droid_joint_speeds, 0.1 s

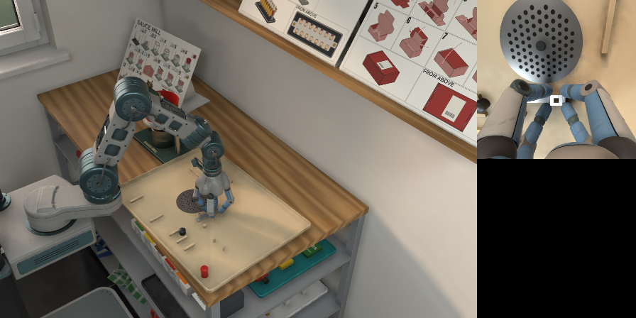R joints 28 -5 20 119 0 40 19, 518 -211 23, 0 0 -100, 74 -68 0, 28, tips 0 -22 158, 22 0 158, 0 25 158, -25 0 158. Torso joints 594. Base. Camera -183 -1283 1263, 47 62 -63, 80 -60 1

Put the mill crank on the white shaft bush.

[0.00, 0.00, 0.00, 0.00, 0.00, 0.00, 0.00, 0.94, 0.000, 0.034, -0.016, -0.047, 0.000, -0.028, 0.000, -0.055, -0.031, 0.058, 0.000, -0.031, 0.000, 0.000, 0.000, 0.00]
